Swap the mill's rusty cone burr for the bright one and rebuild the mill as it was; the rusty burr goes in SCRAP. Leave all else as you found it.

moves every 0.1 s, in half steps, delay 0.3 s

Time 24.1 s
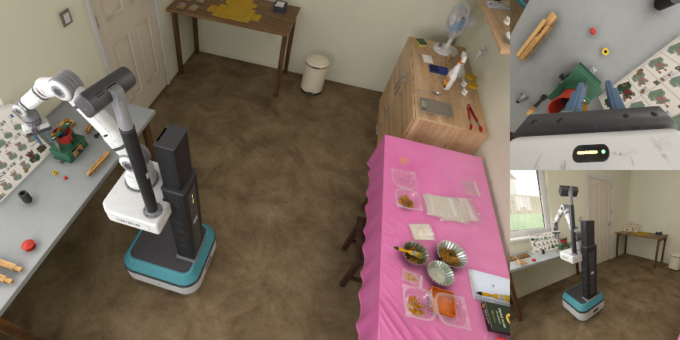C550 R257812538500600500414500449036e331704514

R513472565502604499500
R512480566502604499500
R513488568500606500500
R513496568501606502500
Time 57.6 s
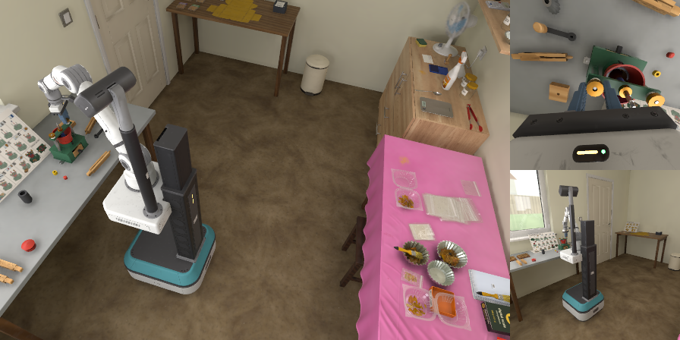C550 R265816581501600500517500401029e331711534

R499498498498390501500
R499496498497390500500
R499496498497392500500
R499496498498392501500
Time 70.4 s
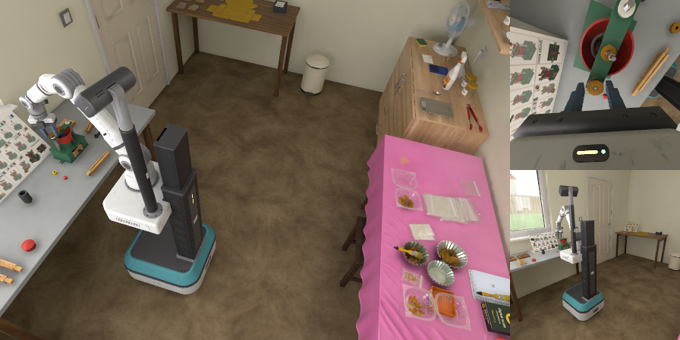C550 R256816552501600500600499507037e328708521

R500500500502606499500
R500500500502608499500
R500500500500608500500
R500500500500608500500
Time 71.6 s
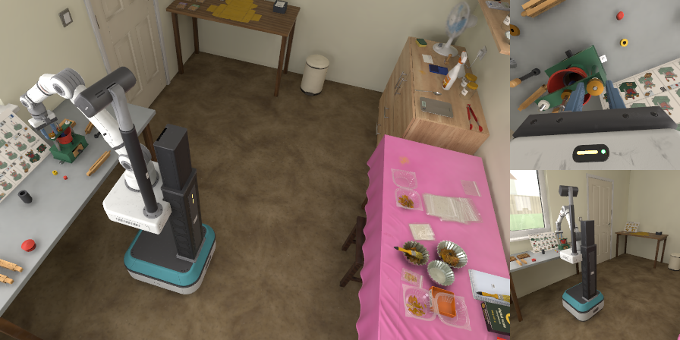C550 R257817552501600500434500425037e328708521

R500500500500608500500
R500500500500608500500
R500500500500608500500
R500500500500608500500
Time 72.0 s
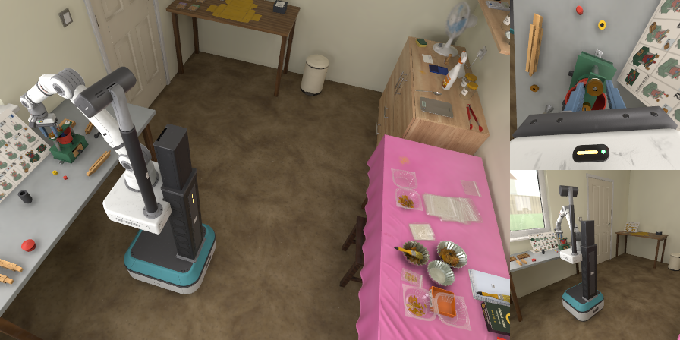C550 R257817552500600500400500493037e328708521

R500500500502608499500
R502500499503608500500
R500500500501608502500
R500498500500600500500
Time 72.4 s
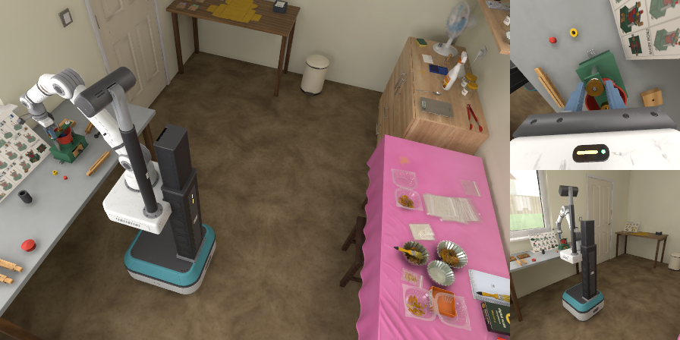C550 R256817552500600500425500566037e328708521

R501500502500564500500
R500500500
hold
R500498500500500500463
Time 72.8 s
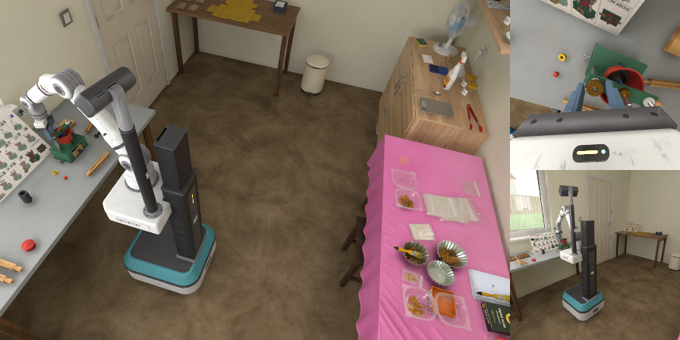C550 R257817552500600500491500600037e328708521

hold
hold
hold
hold
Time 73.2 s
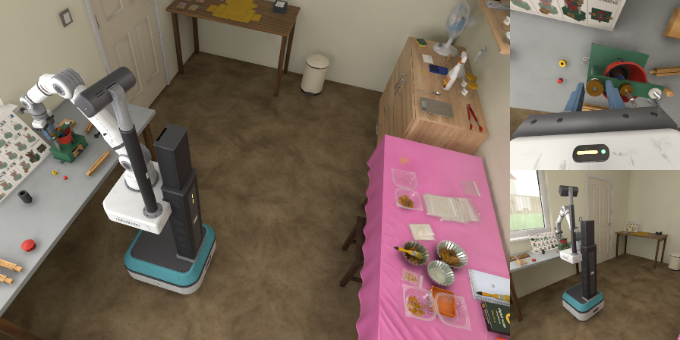C550 R257817552500600500502500600037e328708521

hold
R500500500500492500500
R500500500500456500500
R500500500500416500500
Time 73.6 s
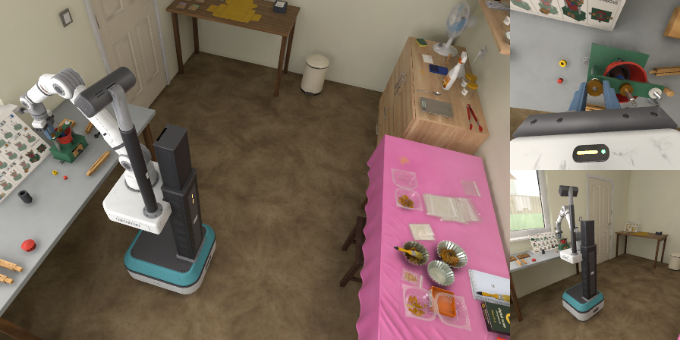C550 R257817552500600500502500600027e328708521

R500500500500396500500
R500500500500394500500
R500500500500392500500
R500500500499392498500
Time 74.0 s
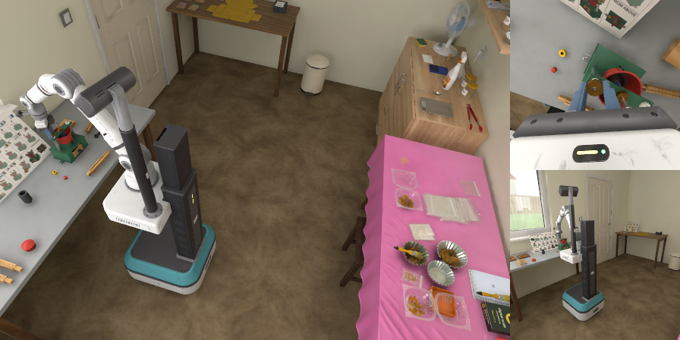C550 R257817552500600500462500593027e328708521

R500500500499392498500
R500500500499392498500
R500500500499392498500
R500500500499392498500
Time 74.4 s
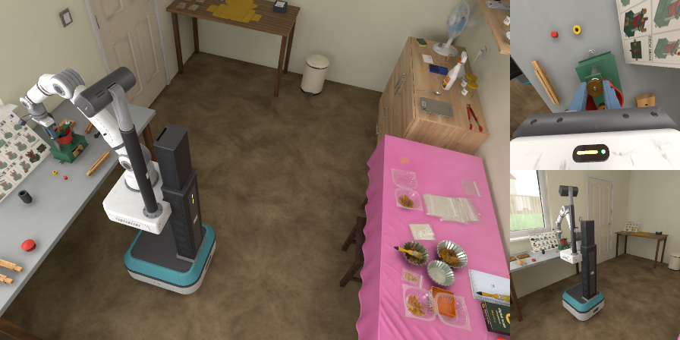C550 R257817552500600501408500539027e328708521

R500500500499392498500
R500500500499392498500
R500500500499392498500
R500500500499392498500
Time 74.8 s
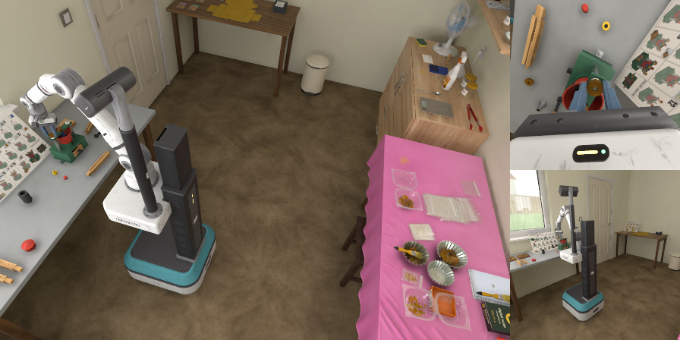C550 R257817552500600501407500463027e329708521

R500500500499394498500
R500500500499394498500
R500500500499392498500
R500500500500392500500
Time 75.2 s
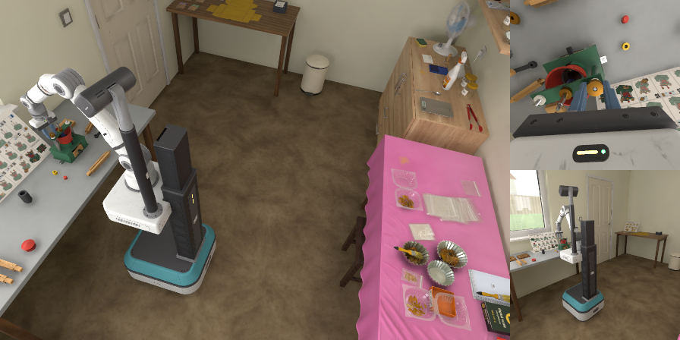C550 R257817552500600500461500408027e329708521

R500500500500392500500
R500500500500392500500
R500500500500392500500
R500500500500392500500
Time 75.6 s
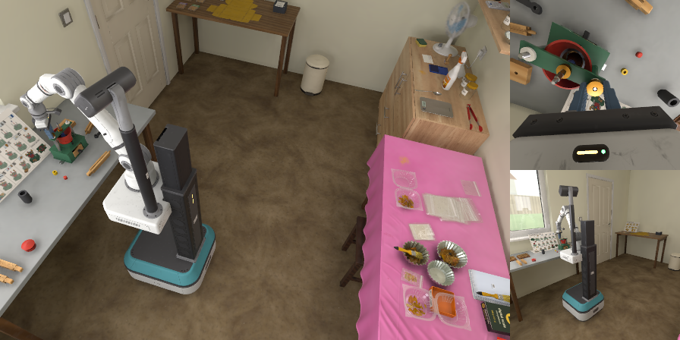C550 R257817552500600500537500407027e329708521

R500498500499392498500
R500498500499392498500
R500496500499392498500
R500496500499392498500
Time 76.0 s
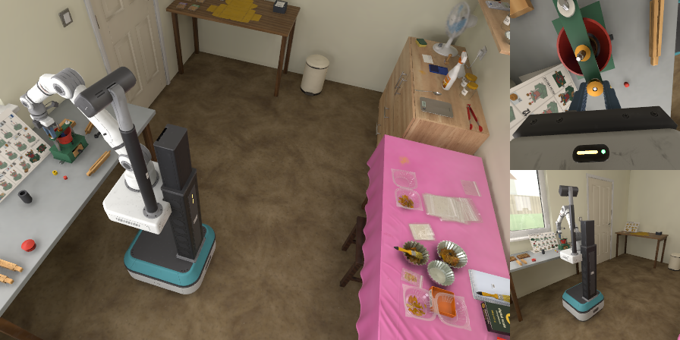C550 R257817552500600500592500461027e329708521

R500496500499392498500
R500494500499400498500
R500494500499436498500
R500494500500474500500
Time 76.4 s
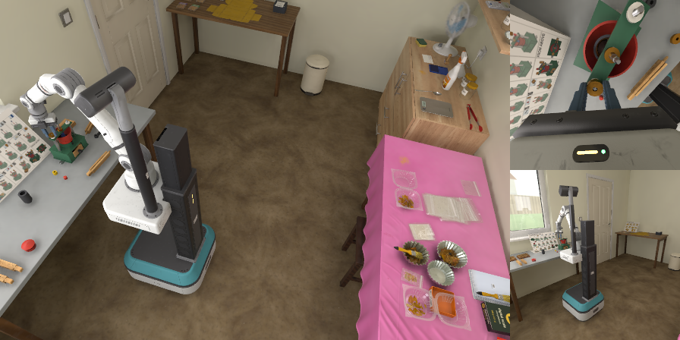C550 R257817552500600500593500537027e329708521

hold
hold
R500494500500502500510
hold
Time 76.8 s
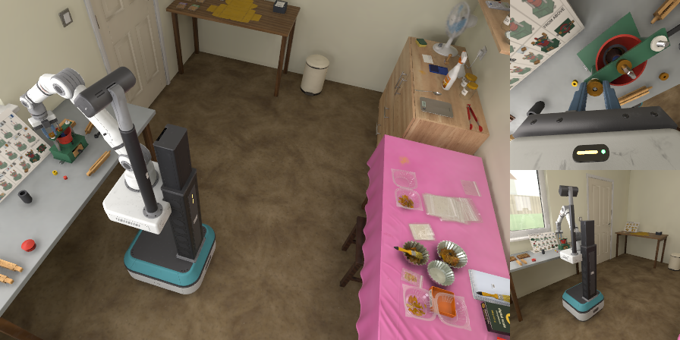C550 R257817552500600500572500570027e329708521

R502496499
hold
R502502499500506500500
R500500500500542500500
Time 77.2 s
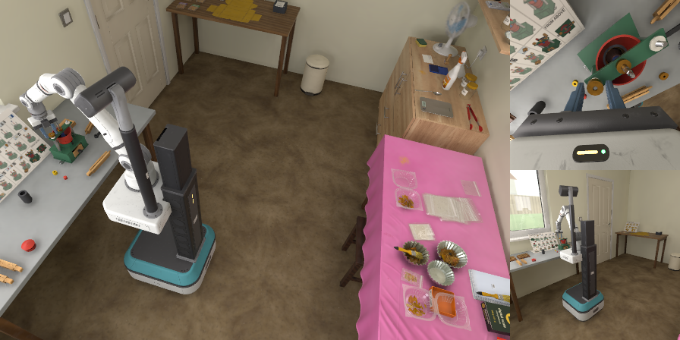C550 R256816552500600500572500569037e329707521

R500500500500584500500
R500502500500604500500
R502502499502608499500
R502500499502608499500
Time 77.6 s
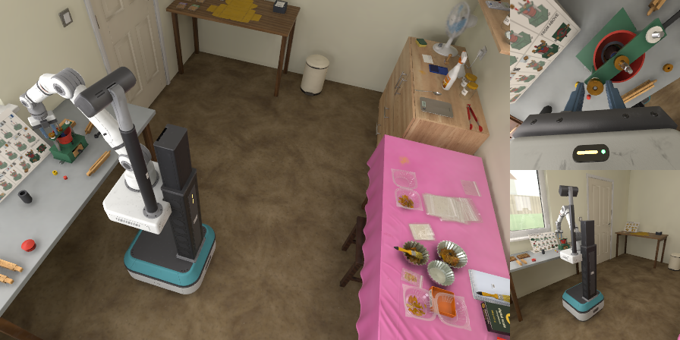C550 R256816552500600500585500553037e329707521

R500500500500608500500
R501500502500606500500
R501500502500606500500
R500500500500608500500
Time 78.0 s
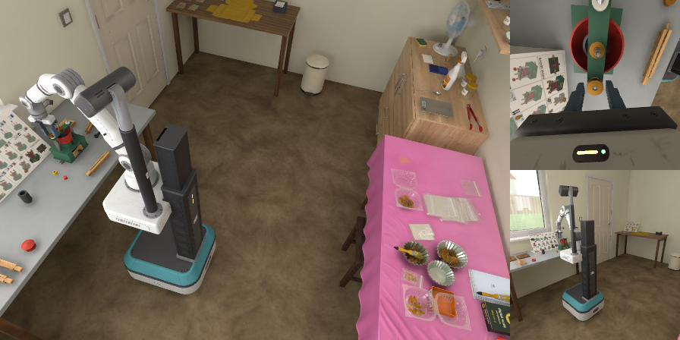C550 R257816552500600501597500478037e329708521

R500500500500608500500
R500500500502608499500
R500500500502608499500
R500500500500608500500
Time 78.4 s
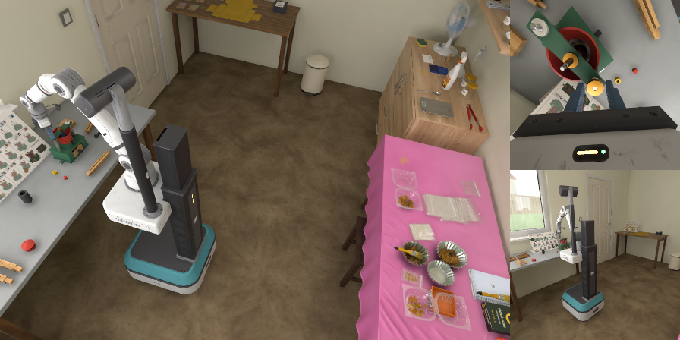C550 R257816552500600500553500415037e329708521

R500500500501608502500
R500500500501608502500
R502498499500608500500
R502500499500608500500
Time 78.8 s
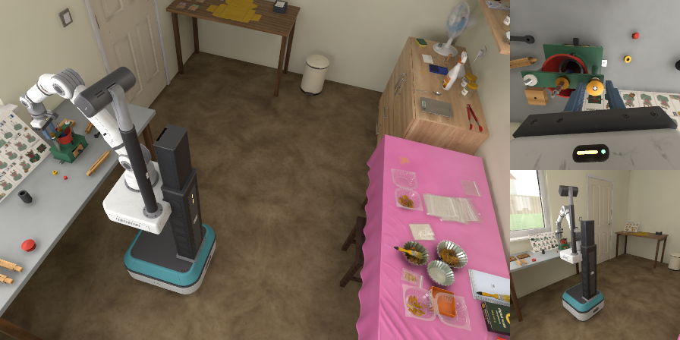C550 R257816552500600500478500403037e328708521

R500500500500606500500
R500500500500606500500
R500500500500608500500
R500500500500608500500
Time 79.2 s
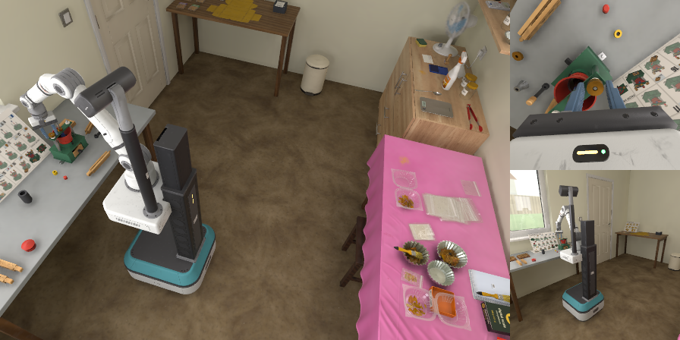C550 R257816552500600500415500447037e329708521

R500500500500608500500
R500500500502608499500
R500500500502608499500
R500500500501608502500
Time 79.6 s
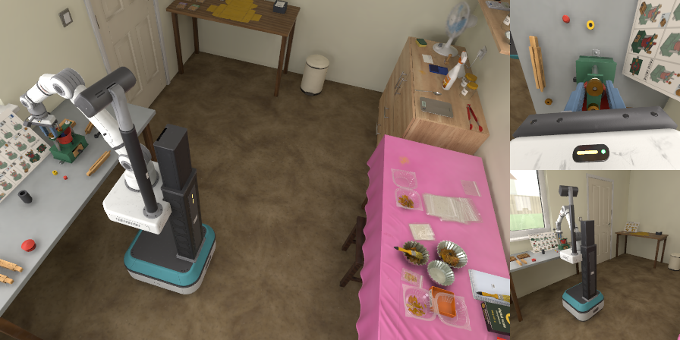C550 R257816552500600500402500522037e328708521

R500500500501608502500
R502500499500608500500
R500500500500600500500
R500500500500564500500
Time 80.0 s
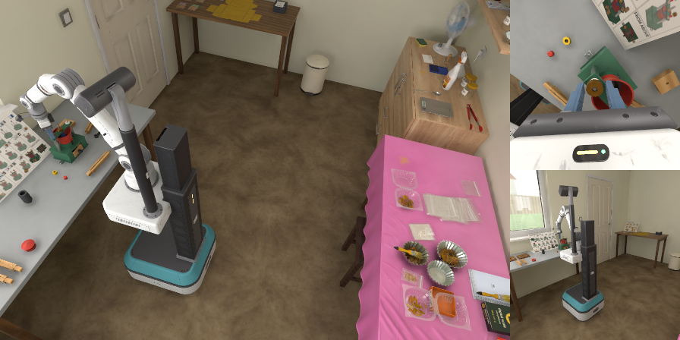C550 R257817552500600500447500585037e328708521

hold
hold
R500500500500500500463
hold
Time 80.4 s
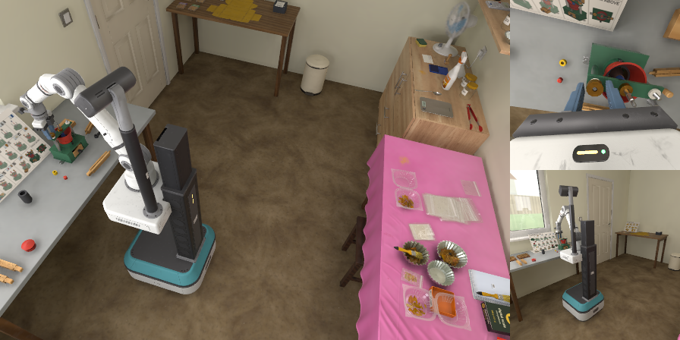C550 R257817552500600500502500600037e328708521

hold
hold
hold
hold
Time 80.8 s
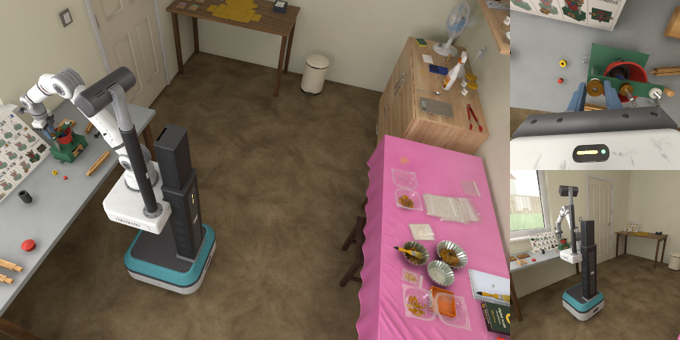C550 R257817552500600500502500600028e328708521

R500498500500492500500
R500498500500456500500
R500498500500416500500
R500498500500396500500
R500498500500394500500
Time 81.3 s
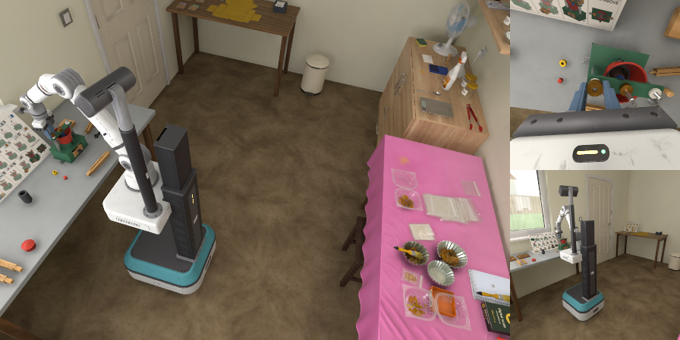C550 R257817552500600500500500600027e328708521

R500498500500392500500
R500498500500392500500
R500498500500392500500
R500498500500392500500
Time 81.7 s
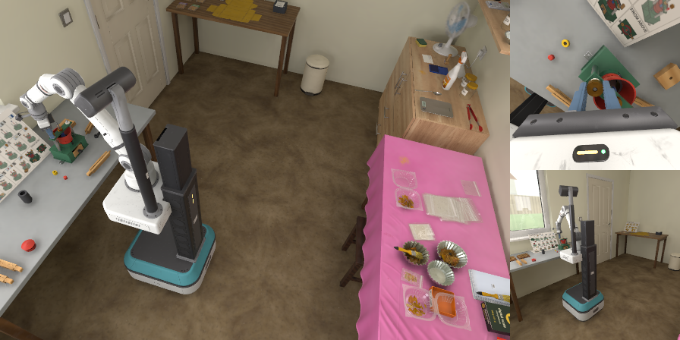C550 R257817552500600500438500578027e328708521

R500498500499392498500
R500498500499392498500
R500498500499392498500
R500498500499392498500
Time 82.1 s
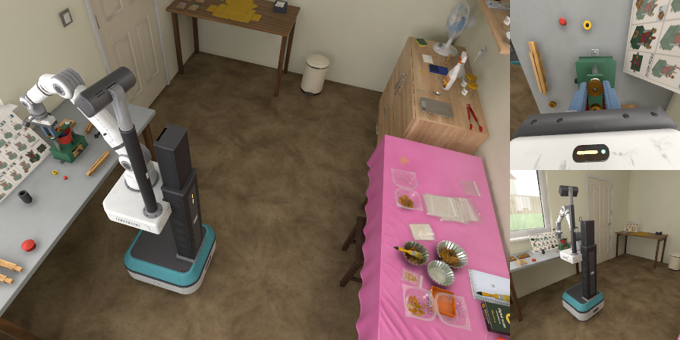C550 R257817552500600501401500511027e329708521

R500498500499392498500
R500498500499392498500
R500498500499394498500
R500498500499394498500
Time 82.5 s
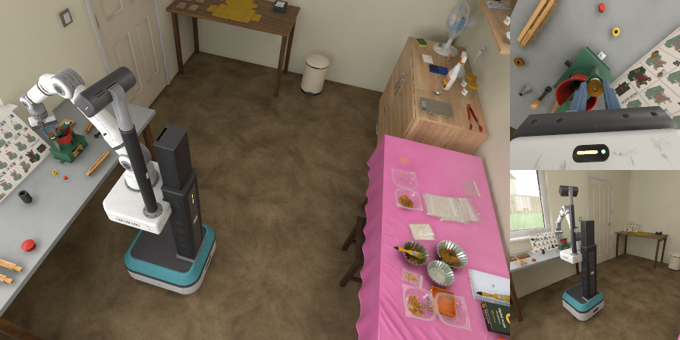C550 R257817552500600501422500437027e329708521

R500498500499392498500
R500498500499392498500
R500498500500392500500
R500498500500392500500
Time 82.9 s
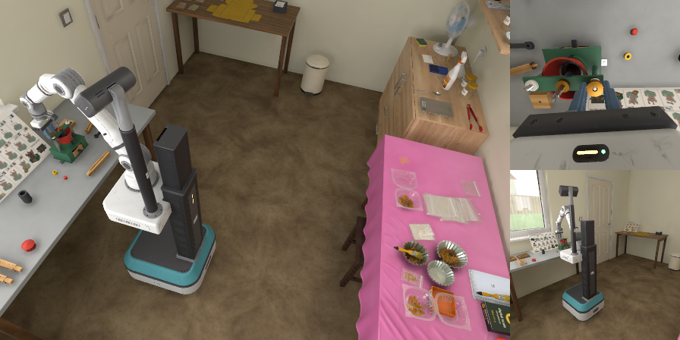C550 R257817552500600500489500401027e329708521

R500498500499392498500
R500498500499392498500
R500496500499392498500
R500496500499392498500
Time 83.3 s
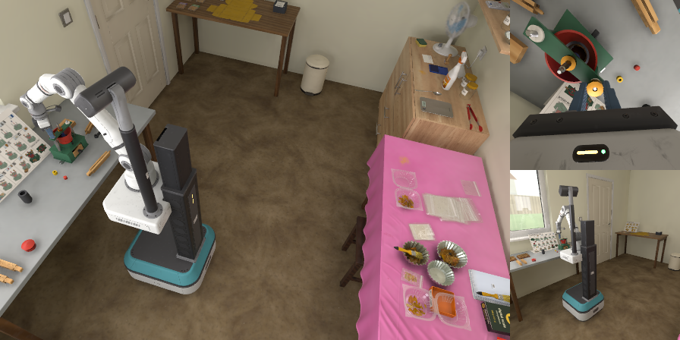C550 R257817552500600501562500422027e329708521

R500496500499392498500
R500494500499392498500
R500494500499392498500
R500494500499400498500
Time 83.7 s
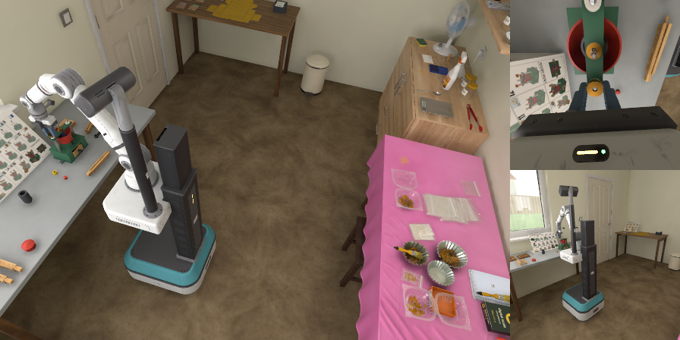C550 R257816552500600501599500489027e329707521

R500494500499436498500
hold
R500494500500496500500
hold
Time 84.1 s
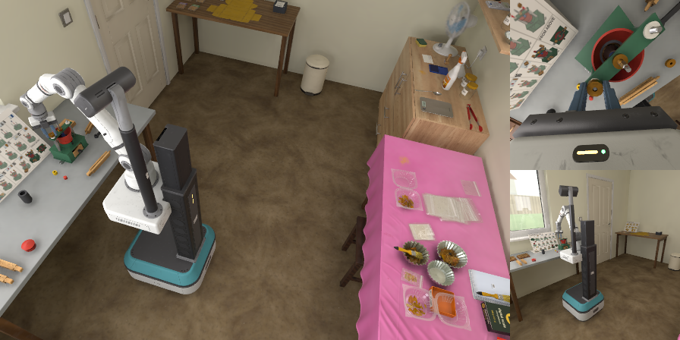C550 R257816552500600500579500561027e329707521

hold
R500494500500500500510
hold
hold
hold
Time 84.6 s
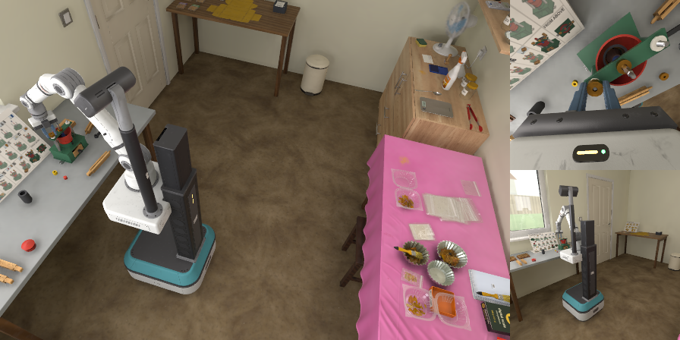C550 R257816552500600500572500569027e329708521

R502500499499508498500
R502500499500544500500
R502500499500582500500
R502500499500602500500
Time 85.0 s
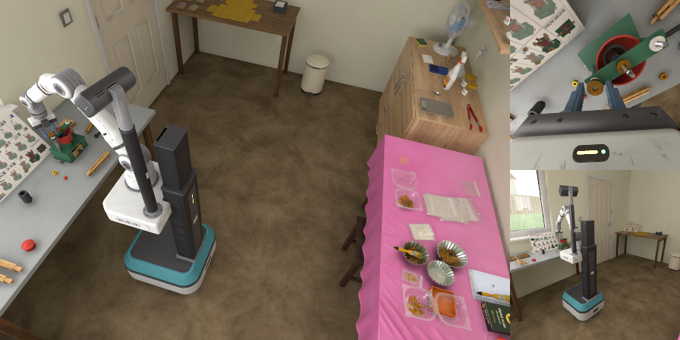C550 R256816552500600500572500569037e329707521

R500502500502608499500
R500502500502608499500
R500500500500608500500
R501500502500608500500
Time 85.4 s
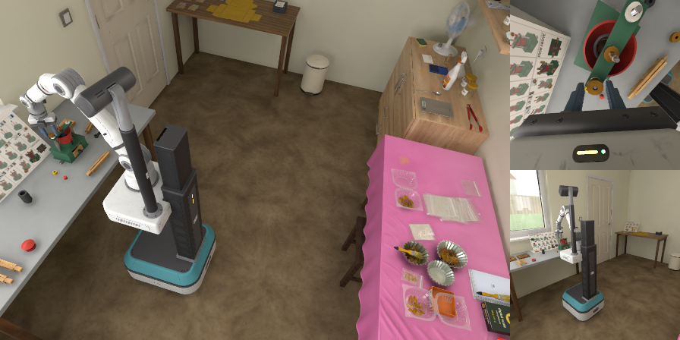C550 R257816552500600500599500517037e329707521

R501500502500608500500
R500500500500608500500
R500500500500608500500
R500500500502608499500
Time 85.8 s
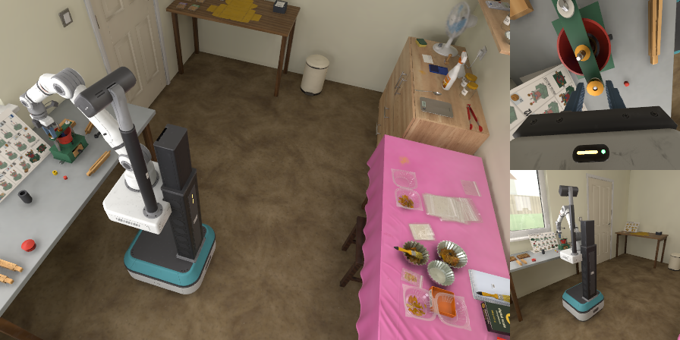C550 R257816552500600500582500442037e329708521

R500500500502608499500
R502500499500606500500
R502500499501606502500
R500500500501608502500
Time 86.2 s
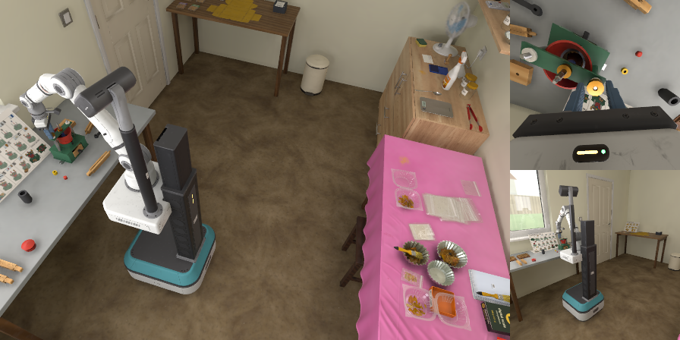C550 R257816552501600500517500401037e329708521

R499500498500608500500
R500500500500608500500
R500500500500608500500
R500500500500608500500
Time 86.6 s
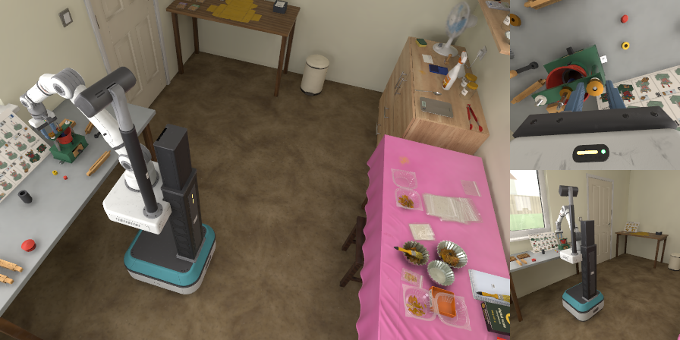C550 R257816552500600500442500418037e329707521

R500500500500608500500
R501500502500608500500
R502498499500608500500
R502500499500608500500
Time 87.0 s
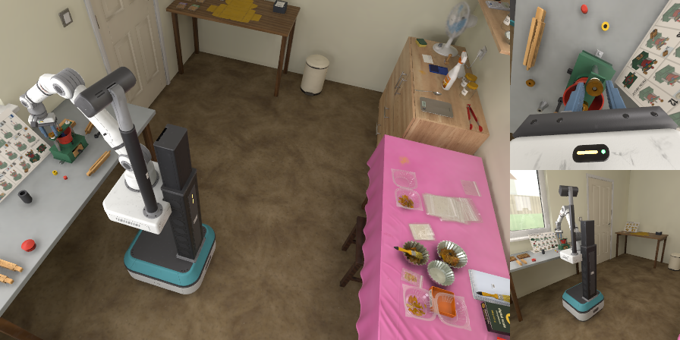C550 R256816552500600500401500483037e329708521

R500500500502606499500
R500500500502606499500
R500500500501608502500
R500500500501608502500
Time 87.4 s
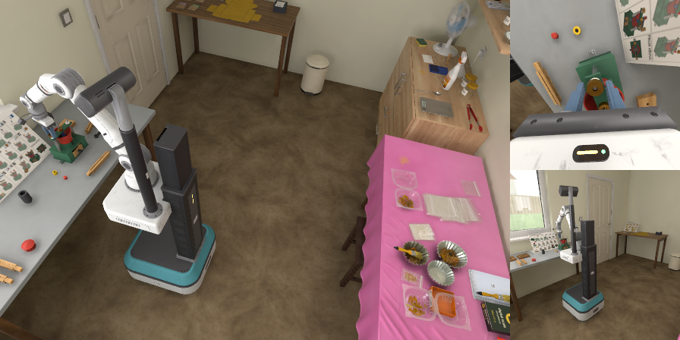C550 R257816552500600500419500558037e329708521

R500500500500600500500
R500500500500564500500
R500500500500526500500
hold
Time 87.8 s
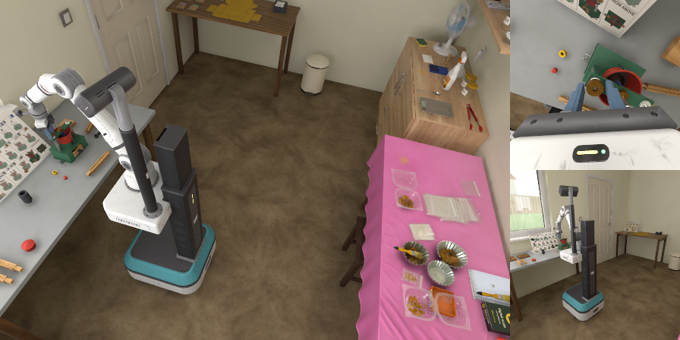C550 R257816552500600500483500598037e329708521

R500500500500500500463
hold
hold
hold
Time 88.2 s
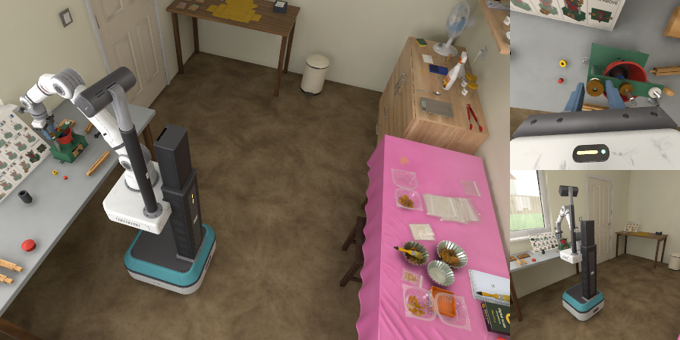C550 R256816552500600500503500600037e328708521

hold
hold
R500498500500492500500
R500498500500456500500
R500498500500416500500
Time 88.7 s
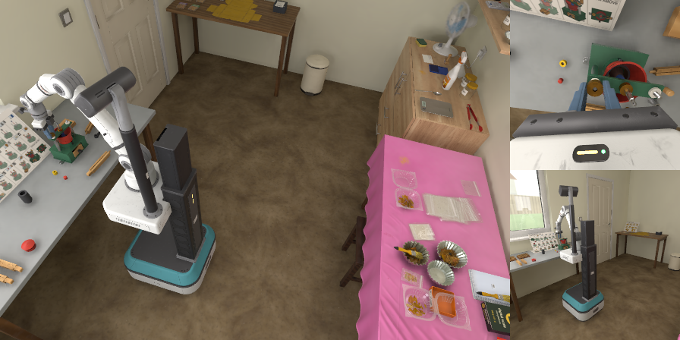C550 R257816552500600500502500600027e328708521

R500498500500396500500
R500498500500392500500
R500498500500392500500
R500498500500392500500
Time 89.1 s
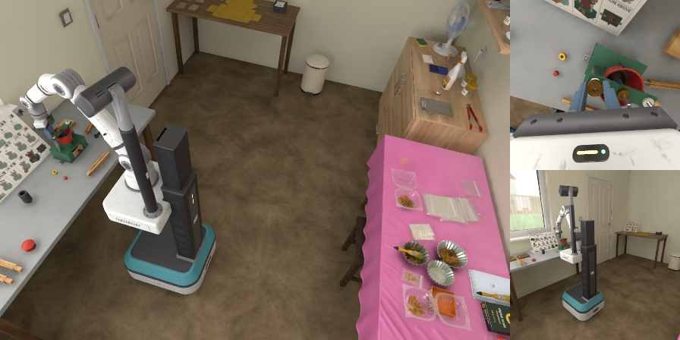C550 R257816552500600500472500596027e328708521

R500498500499392498500
R500498500499392498500
R500498500499392498500
R500498500499392498500
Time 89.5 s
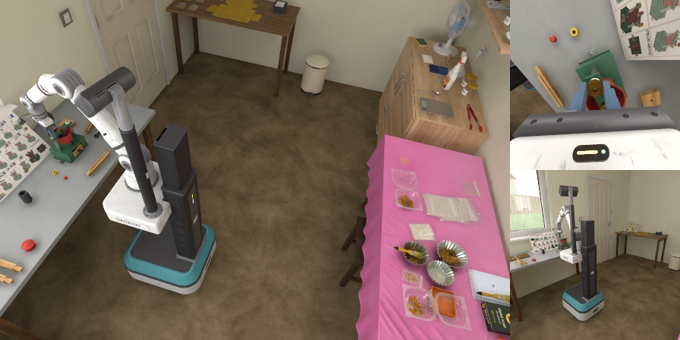C550 R257816552500600501412500548027e329708521

R500498500499392498500
R500498500499394498500
R500498500499394498500
R500498500499392498500
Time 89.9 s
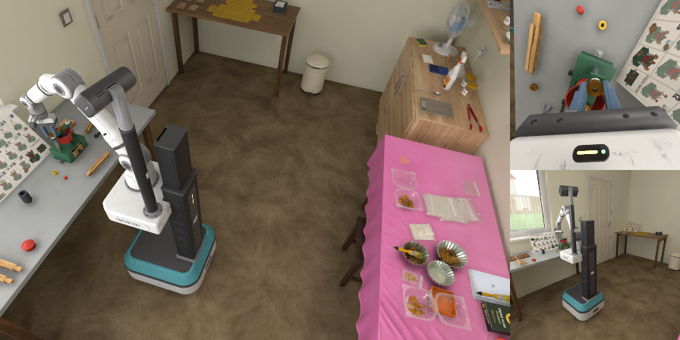C550 R257816552500600501404500472027e329707521

R500498500499392498500
R500498500499392498500
R500498500500392500500
R500498500500392500500
